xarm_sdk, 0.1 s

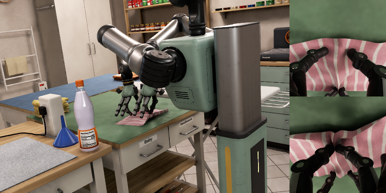R 417 -72 900, 13 1 -99, 0 100 1, 0, tips 0 -14 146, 23 85 142, 0 2 147, -23 85 142. L 529 -68 882, -11 0 -99, -1 -100 0, 31, tips 0 25 145, 23 -103 129, 0 -24 147, -23 -103 129. Base. Camera -626 1034 1347, 67 -70 -24, -73 -67 -10
right.set_servo_cartesian([417.2, -71.6, 900.2, 179.6, 7.3, -179.9])
right.set_gripper_position(0)
right.move_thumb(0.0, -14.5, 145.9)
right.move_index(23.0, 84.7, 141.7)
right.move_middle(0.0, 2.4, 147.2)
right.move_ring(-23.0, 84.6, 141.8)
left.set_servo_cartesian([529.2, -68.0, 882.4, -179.8, 6.4, -0.6])
left.set_gripper_position(210)
left.move_thumb(0.0, 25.3, 144.7)
left.move_index(23.0, -102.6, 129.3)
left.move_middle(0.0, -23.5, 146.7)
left.move_ring(-23.0, -102.5, 128.8)
base.move(0.0, 0.0, 0.0)

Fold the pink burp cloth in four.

right.set_servo_cartesian([417.3, -71.6, 900.3, 179.6, 7.3, -179.9])
right.set_gripper_position(2)
right.move_thumb(0.0, -6.4, 142.8)
right.move_index(23.0, 84.3, 141.9)
right.move_middle(0.0, -6.8, 143.0)
right.move_ring(-23.0, 84.5, 141.9)
left.set_servo_cartesian([529.3, -68.1, 882.7, -180.0, 6.1, -0.6])
left.set_gripper_position(211)
left.move_thumb(0.0, 25.8, 144.5)
left.move_index(23.0, -102.0, 129.8)
left.move_middle(0.0, -24.2, 146.8)
left.move_ring(-23.0, -102.6, 128.7)
base.move(0.1, 0.0, 0.0)
